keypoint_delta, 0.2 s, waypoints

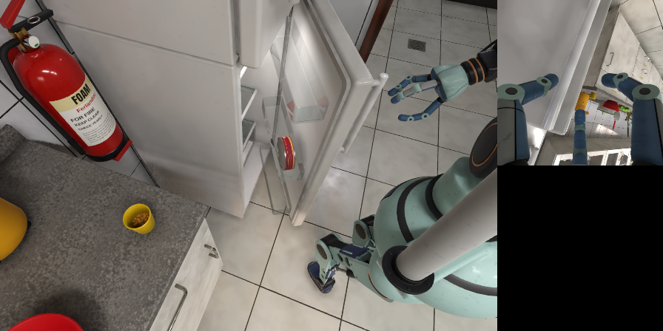R 404 537 522, -80 60 -3, -2 -9 -100, 68, tips 0 -42 146, 36 21 147, -36 21 147. Camera 1510, 0 86 52, 100 0 0

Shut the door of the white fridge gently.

R495549509495493507501502497t500500500i500500500m500500500
